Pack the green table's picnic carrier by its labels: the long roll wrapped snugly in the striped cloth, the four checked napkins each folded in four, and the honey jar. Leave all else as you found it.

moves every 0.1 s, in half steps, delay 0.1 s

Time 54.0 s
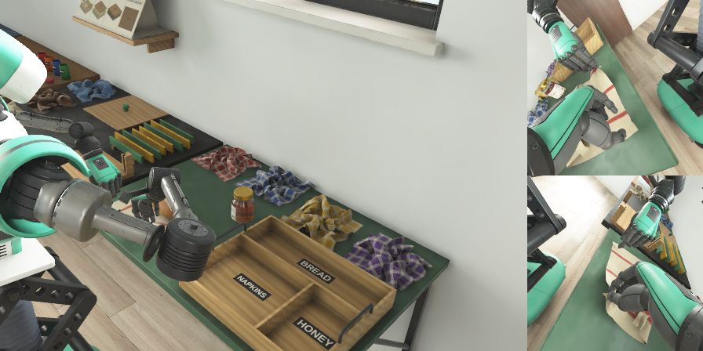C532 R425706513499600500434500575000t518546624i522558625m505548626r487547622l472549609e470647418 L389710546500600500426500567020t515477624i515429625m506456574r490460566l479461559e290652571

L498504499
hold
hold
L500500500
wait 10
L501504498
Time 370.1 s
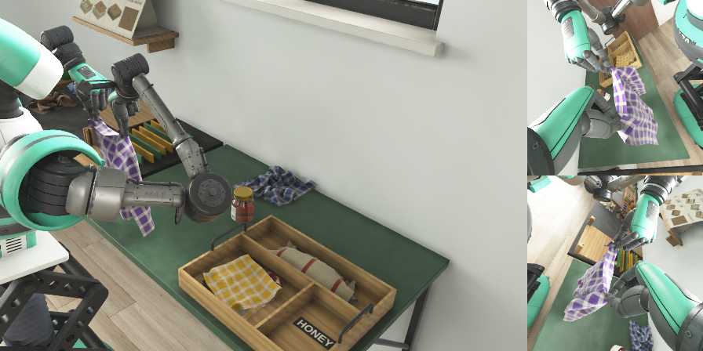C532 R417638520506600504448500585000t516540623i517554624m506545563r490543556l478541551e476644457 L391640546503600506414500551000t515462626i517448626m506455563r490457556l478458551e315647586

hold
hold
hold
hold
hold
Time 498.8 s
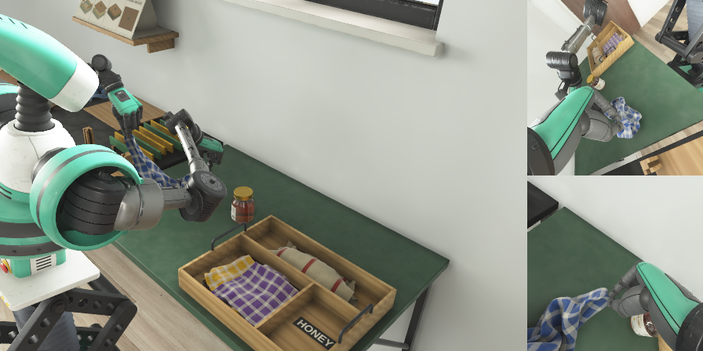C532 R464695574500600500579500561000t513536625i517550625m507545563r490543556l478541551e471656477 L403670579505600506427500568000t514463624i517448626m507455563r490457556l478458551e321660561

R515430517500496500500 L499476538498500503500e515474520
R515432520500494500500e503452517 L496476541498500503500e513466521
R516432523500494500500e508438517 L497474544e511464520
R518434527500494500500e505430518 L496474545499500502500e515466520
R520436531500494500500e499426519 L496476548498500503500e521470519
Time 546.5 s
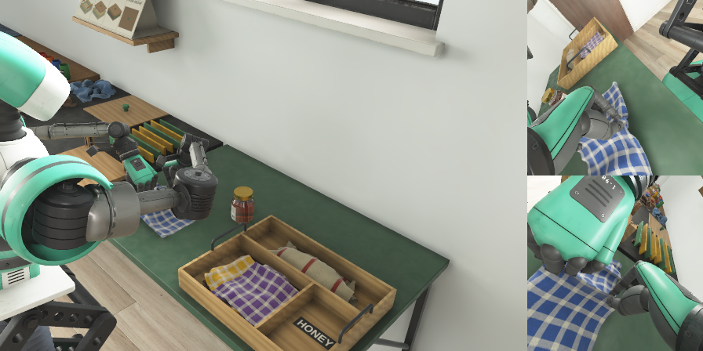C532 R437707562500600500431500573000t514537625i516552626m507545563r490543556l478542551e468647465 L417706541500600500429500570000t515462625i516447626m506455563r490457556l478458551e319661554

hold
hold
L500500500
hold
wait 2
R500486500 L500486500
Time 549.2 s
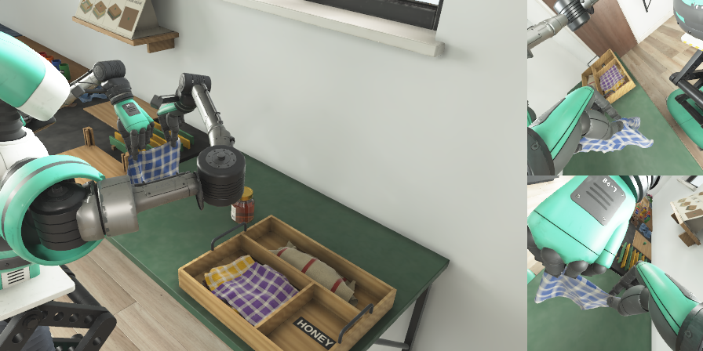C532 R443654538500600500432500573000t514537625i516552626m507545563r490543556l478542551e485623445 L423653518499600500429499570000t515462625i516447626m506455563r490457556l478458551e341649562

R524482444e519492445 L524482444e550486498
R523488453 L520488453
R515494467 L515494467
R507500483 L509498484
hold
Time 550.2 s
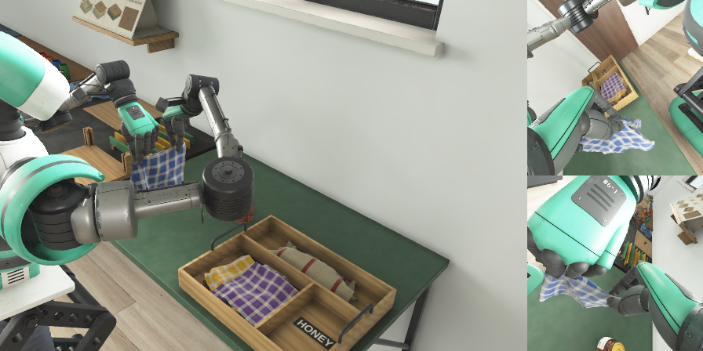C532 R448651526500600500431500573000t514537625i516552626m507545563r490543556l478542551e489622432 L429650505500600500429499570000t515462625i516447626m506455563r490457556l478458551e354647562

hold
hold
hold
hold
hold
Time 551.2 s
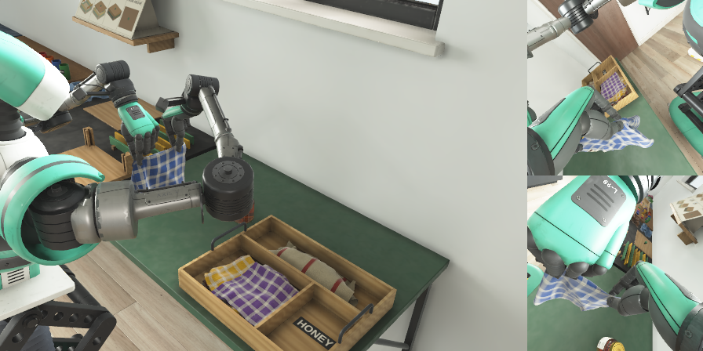C532 R448651526500600500431500573000t514537625i516552626m507545563r490543556l478542551e489622432 L429650506500600500429499570000t515462625i516447626m506455563r490457556l478458551e354647562

hold
hold
hold
hold
hold
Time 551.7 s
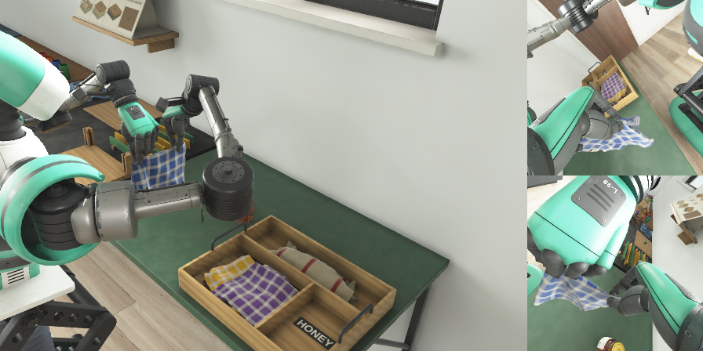C532 R448651526500600500431500573000t514537625i516552626m507545563r490543556l478542551e489622432 L429650506500600500429499570000t515462625i516447626m506455563r490457556l478458551e354647562

hold
hold
hold
B500499500
B501492500
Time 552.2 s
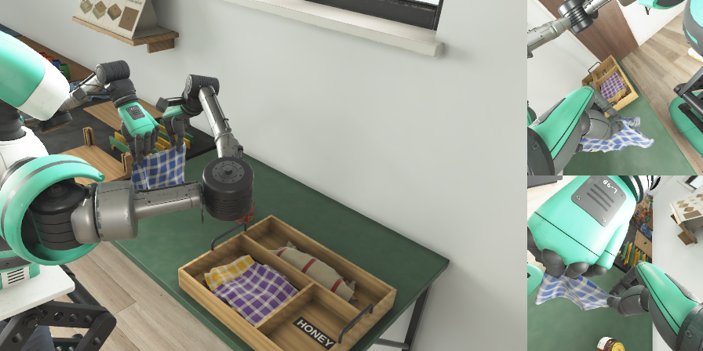C532 R448651526500600500431500573000t514537625i516552626m507545563r490543556l478542551e489622432 L429650506500600500429499570000t515462625i516447626m506455563r490457556l478458551e354647562

B503481500
B504469500
R510500492502500501500 B505459500
B507449500
B508442500
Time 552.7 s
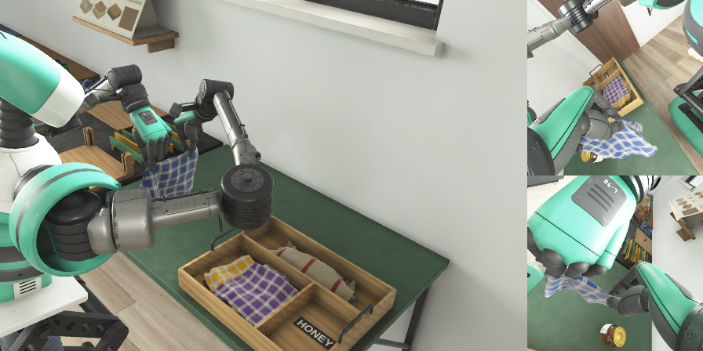C532 R459651518500600500431500573000t514537625i516552626m507545563r490543556l478542551e499622425 L440650497500600500429500570000t515462625i516447626m506455563r490457556l478458551e363647554

L502500497 B508438500
B508436500
B509436500
B509438500
B508442500
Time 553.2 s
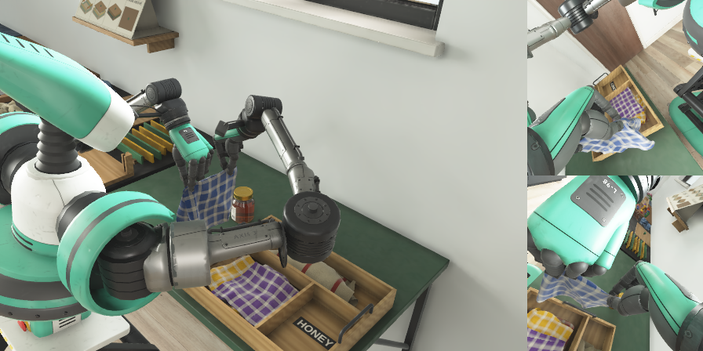C532 R487651497500600500431500573000t514537625i516552626m507545563r490543556l478542551e525622405 L467650476500600500429499570000t515462625i516447626m506455563r490457556l478458551e389647534

B506448500
L496498502 B505457500
B504468500
B503479500
B502490500
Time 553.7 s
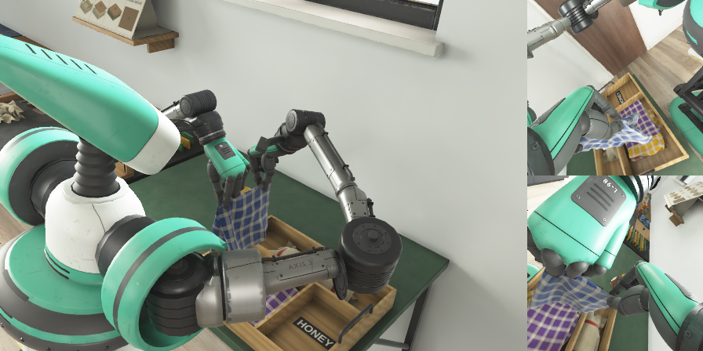C532 R506651482500600501431499573000t514537625i516552626m507545563r490543556l478542551e546622390 L487650461499600501429499570000t515462625i516447626m506455563r490457556l478458551e410647519

hold
hold
hold
hold
hold
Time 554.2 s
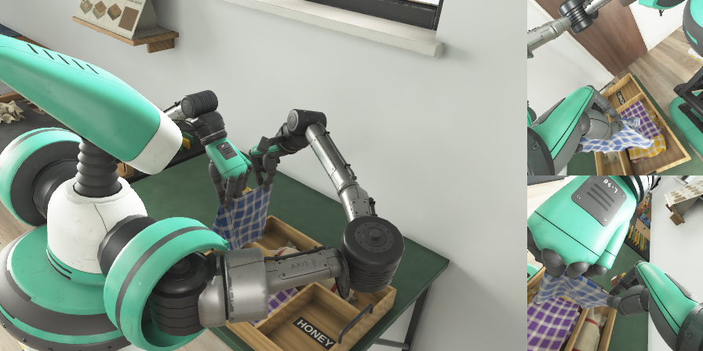C532 R506651483500600500431500573000t514537625i516552626m507545563r490543556l478542551e548622388 L487650462500600500429500570000t515462625i516447626m506455563r490457556l478458551e412647518

hold
hold
hold
hold
hold
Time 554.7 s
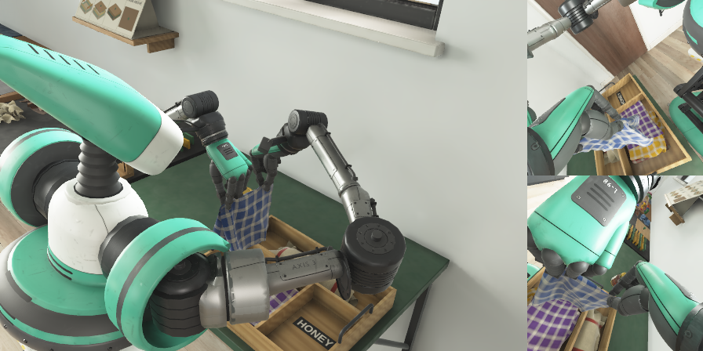C532 R506651482500600500431500573000t514537625i516552626m507545563r490543556l478542551e548622388 L487650461500600500429500570000t515462625i516447626m506455563r490457556l478458551e412647517

hold
hold
hold
hold
hold
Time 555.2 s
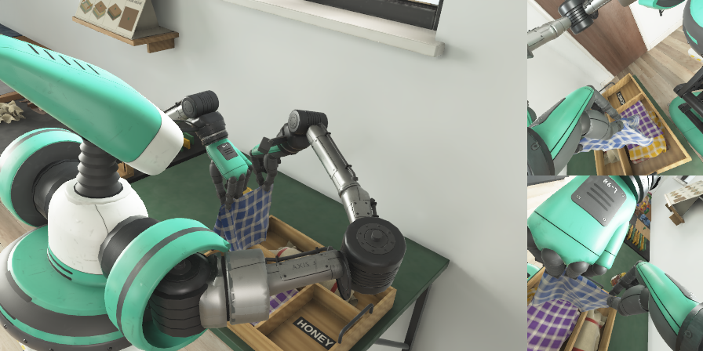C532 R506651482500600500431500573000t514537625i516552626m507545563r490543556l478542551e548622388 L487650461500600500429500570000t515462625i516447626m506455563r490457556l478458551e412647517

R506500492 L506500492
R515500481 L515500481
R525500471 L526500472
R532502464 L534502465
R536504462 L536504462
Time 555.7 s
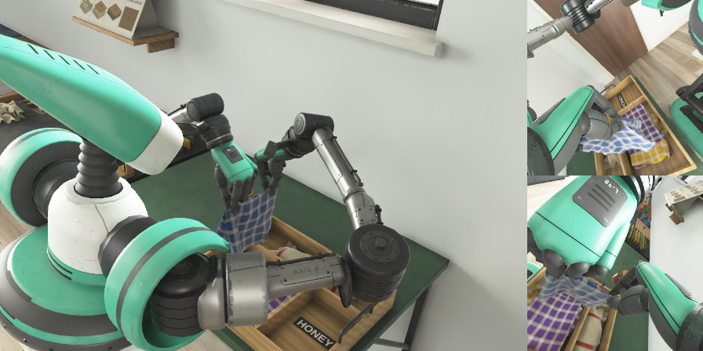C532 R510651478500600500431500573000t514537625i516552626m507545563r490543556l478542551e548623385 L491650457499600500429499570000t515462625i516447626m506455563r490457556l478458551e416646517

R535504463 L535504463
R535506463 L533506462
R533506462 L533508462498500499500
R533508462e501500460 L535508463
R535510463 L535510463
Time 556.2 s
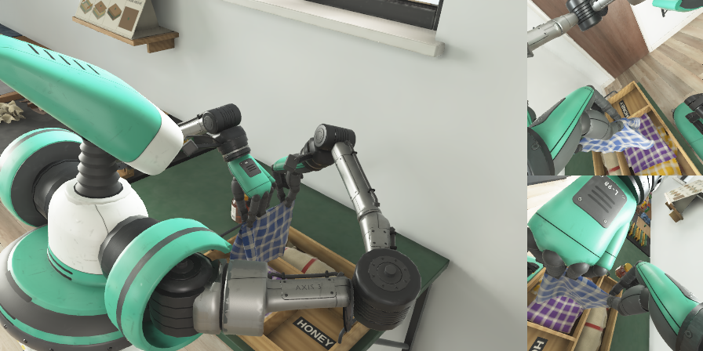C532 R519652469500600501431500573000t514537625i516552626m507545563r490543556l478542551e550625373 L499651448499600500429499570000t515462625i516447626m506455563r490457556l478458551e428646513

R535512463 L534512465
R534514465 L533514467
R528512473 L528512473
R518510481 L521510480
R510506490
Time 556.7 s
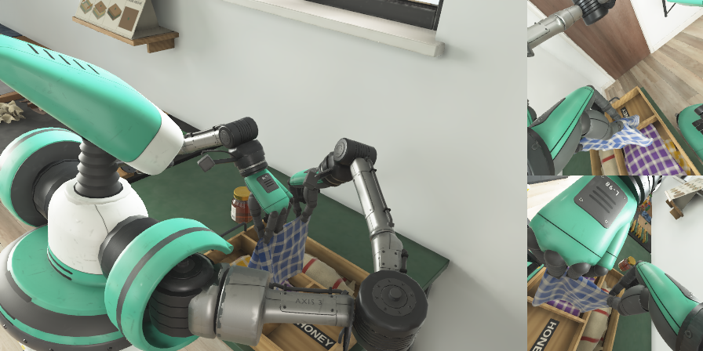C532 R528656460500600501431500573000t514537625i516552626m507545563r490543556l478542551e550627363 L509655439499600500429500570000t515462625i516447626m506455563r490457556l478458551e437646507

R502502497498500499500 L501500498
hold
R499498502
hold
hold
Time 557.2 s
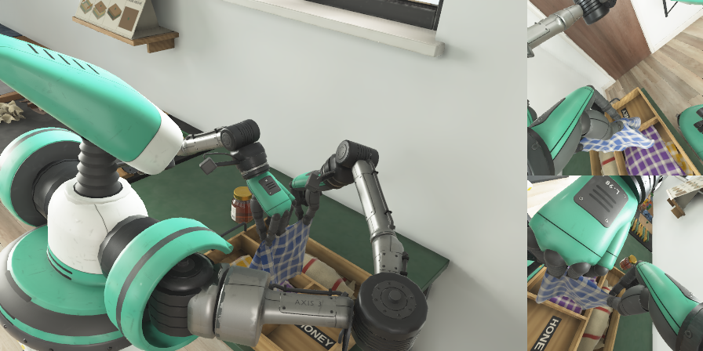C532 R529657459501600500431501573000t514537625i516552626m507545563r490543556l478542551e550627362 L509655438500600500429500570000t515462625i516447626m506455563r490457556l478458551e438646507

hold
L498500499
hold
hold
hold
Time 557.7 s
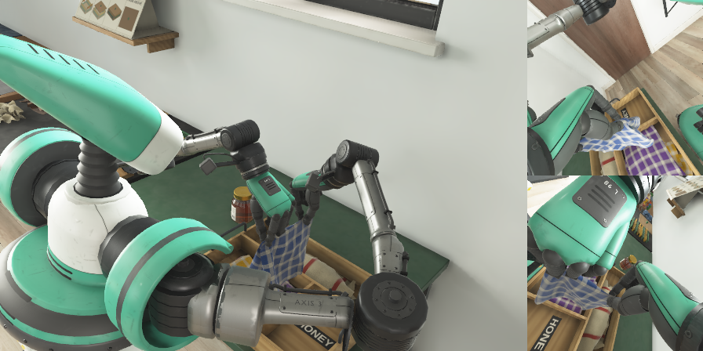C532 R529656459501600500431500573000t514537625i516552626m507545563r490543556l478542551e550627362 L509655438500600500429500570000t515462625i516447626m506455563r490457556l478458551e438646507

hold
hold
hold
hold
R501500498 L501500498
R506502492 L505502493
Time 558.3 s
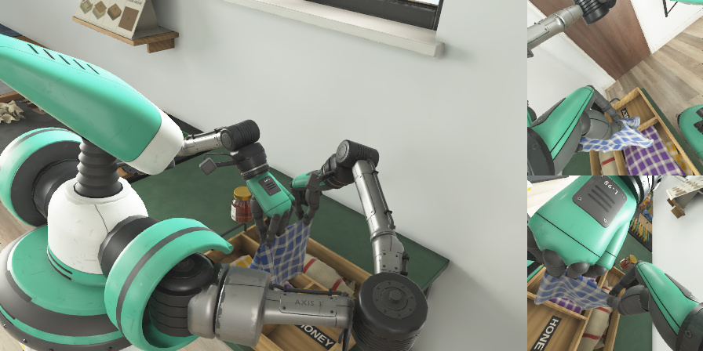C532 R529656459501600500431500573000t514537625i516552626m507545563r490543556l478542551e550627362 L509655438500600500429500570000t515462625i516447626m506455563r490457556l478458551e438646507

R510504485 L510504485
R517506475 L518506474
R523508467 L524508465
R525510464 L527512465
R527512465 L527512465
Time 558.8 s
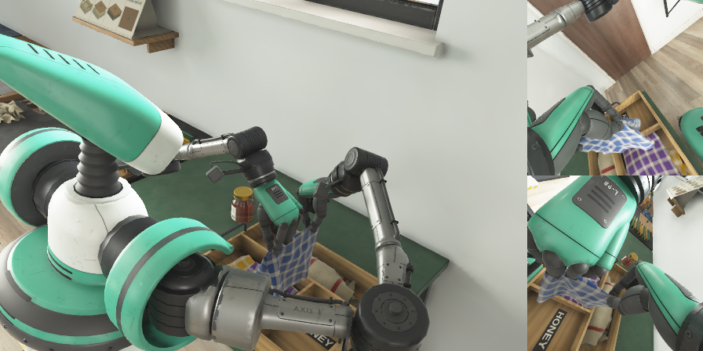C532 R533658453500600500431500573000t514537625i516552626m507545563r490543556l478542551e549628357 L514657432500600500429500570000t515462625i516447626m506455563r490457556l478458551e442646504

R527514465499500502500 L524514465
R523518467 L523518467
R519526472 L519526472
R516532477 L514532476
R510538482 L509538484
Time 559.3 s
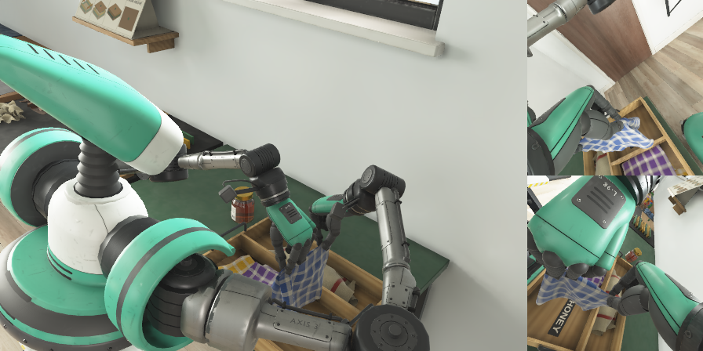C532 R539663445500600500431500573000t514537625i516552626m507545563r490543556l478542551e547629349 L519662424500600500429500570000t515462625i516447626m506455563r490457556l478458551e449647498

R505542489 L505542489
R503544495e497502491 L501544496
R499542502 L497542501
R490534510 L490536510
R480528518 L483528518
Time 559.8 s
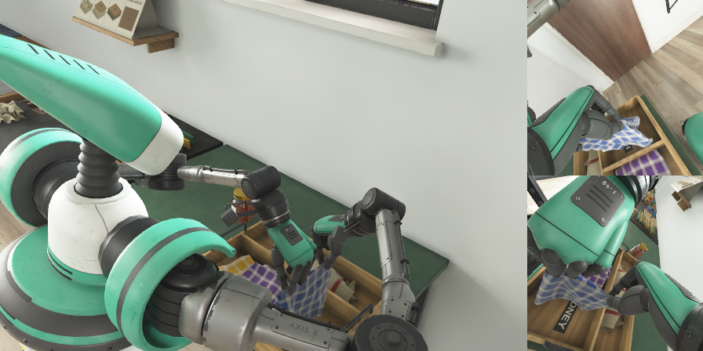C532 R540675443499600500431500573000t514537625i516552626m507545563r490543556l478542551e546631346 L520674422500600500429500570000t515462625i516447626m506455563r490457556l478458551e448652496

R473518525 L474518523
R470512530 L468512529e466504528
R468510532501500498500 L468510532
R470510530 L468510532
R471514528 L470514530
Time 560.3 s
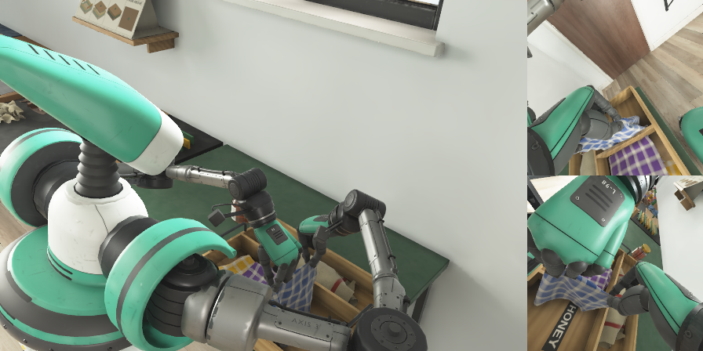C532 R533679450500600500431500573000t514537625i516552626m507545563r490543556l478542551e547633351 L513678429500600500429500570000t515462625i516447626m506455563r490457556l478458551e439655502

R471518528 L471518528
R471520528 L472520527
R471520528 L472520527
R472522527 L472522527
R473524525e504504527 L472524527
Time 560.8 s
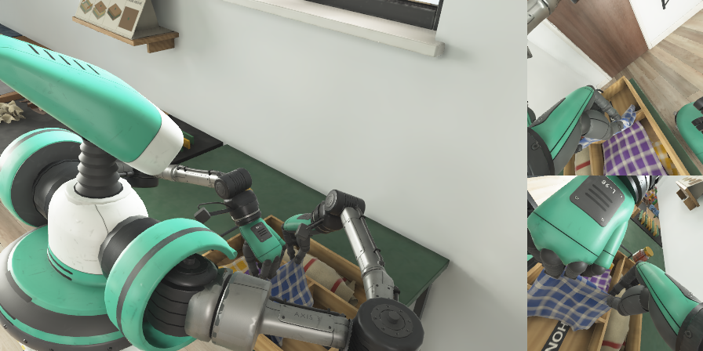C532 R525684458500600500431500573000t514537625i516552626m507545563r490543556l478542551e548636358 L506683437500600500429500570000t515462625i516447626m506455563r490457556l478458551e429658507

R473524525 L472526527
R475524526 L473526525
R475526526 L473526525
R476528525 L474528523
R476528525 L476528525
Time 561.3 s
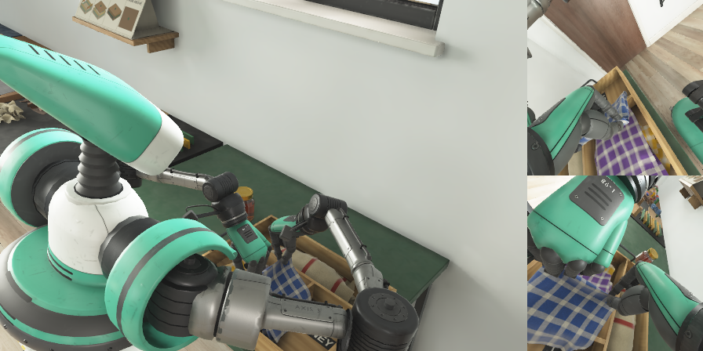C532 R518691465500600500431500573000t514537625i516552626m507545563r490543556l478542551e549638366 L499690444500600500429500570000t515462625i516447626m506455563r490457556l478458551e417660511

R475528522 L475528522
R480524518 L480524518
R487518513 L487518513
R494510505 L494510505
hold
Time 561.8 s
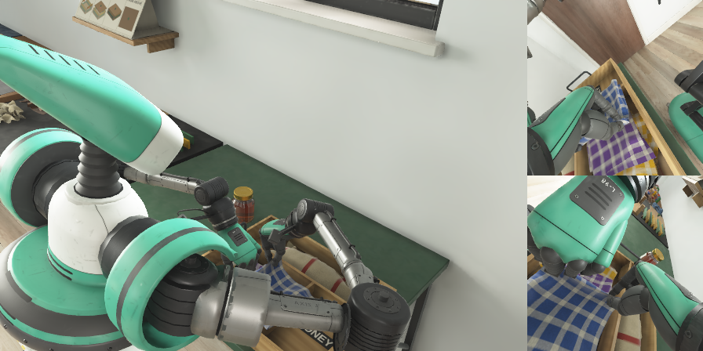C532 R513698469500600500431500573000t514537625i516552626m507545563r490543556l478542551e549641372 L494697449500600500429500570000t515462625i516447626m506455563r490457556l478458551e408662512

hold
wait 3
R500498500
hold
hold
hold
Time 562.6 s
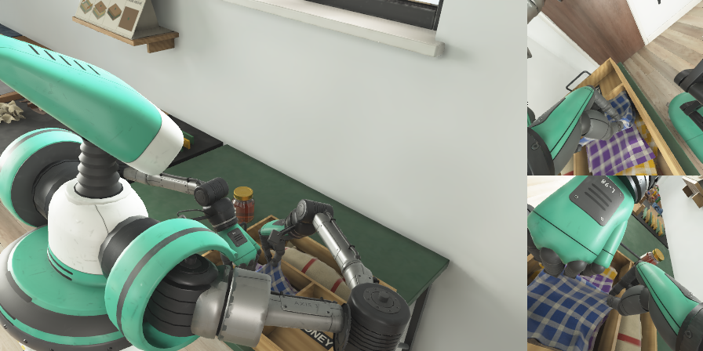C532 R513698469500600500431500573000t514537625i516552626m507545563r490543556l478542551e549642372 L494697448500600500429500570000t515462625i516447626m506455563r490457556l478458551e408662512

R498500503 L499500502
R495502507 L495502504
R493504507 L493504507
R493504507 L492504509
R493504507 L492504509
R493504507 L493504507
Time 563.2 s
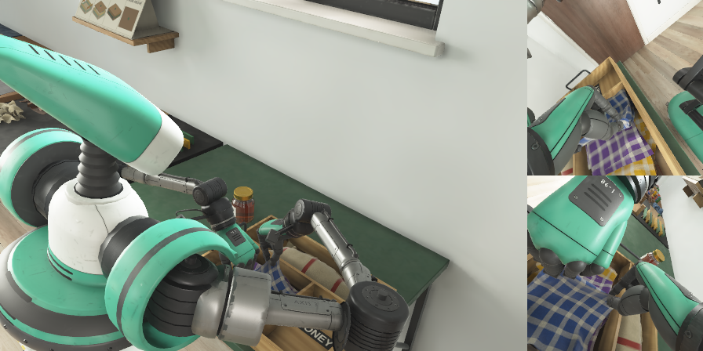C532 R512698471500600500431500573000t514537625i516552626m507545563r490543556l478542551e548642374 L493698450500600500429500570000t515462625i516447626m506455563r490457556l478458551e406662512

R493504507 L493504507
R493504507 L493504507
R493506507 L492504509501500498500
R493504507 L492504509
R493504507e500496510 L493504507
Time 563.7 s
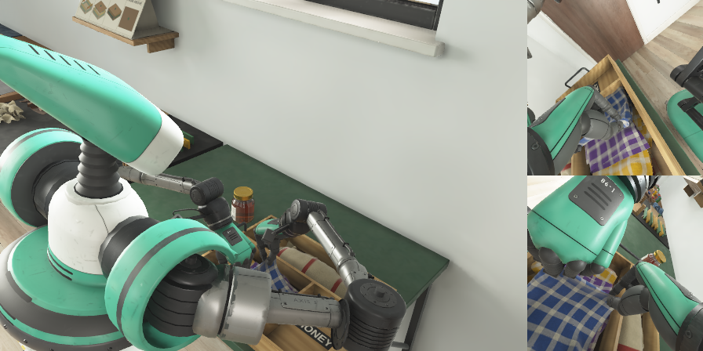C532 R510700473500600500431500573000t514537625i516552626m507545563r490543556l478542551e548643376 L491699452500600500429500570000t515462625i516447626m506455563r490457556l478458551e403661513

R492504509 L493504507
R492504509 L493504507
R493504507 L493504507
R493504507 L493504507
R493504507 L493504507
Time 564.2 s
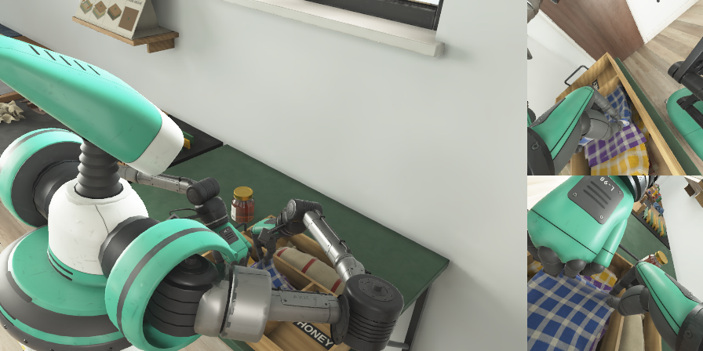C532 R508701475500600500431500573000t514537625i516552626m507545563r490543556l478542551e548643379 L489700454501600500429501570000t515462625i516447626m506455563r490457556l478458551e400661513

R493504507 L492504509
R493504507 L492504509
R492504509 L492504509
R492504509 L493504507
R491504506 L493504507
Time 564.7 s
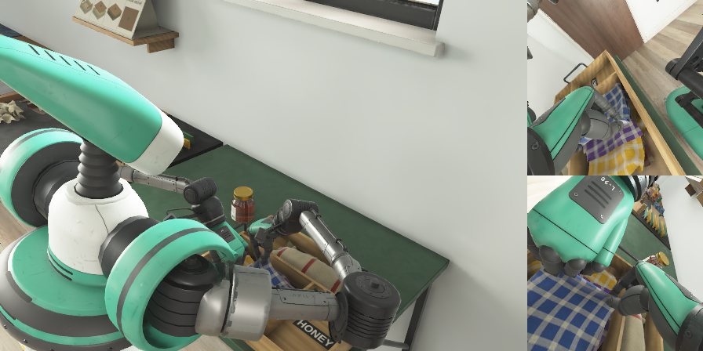C532 R506702477500600500431500573000t514537625i516552626m507545563r490543556l478542551e547644381 L487701456501600500429500570000t515462625i516447626m506455563r490457556l478458551e396661514

R493504507 L493502507
R493502507 L493502507
R493502507 L493504507
R492504509 L490504508
R492504509 L490504508e489490502
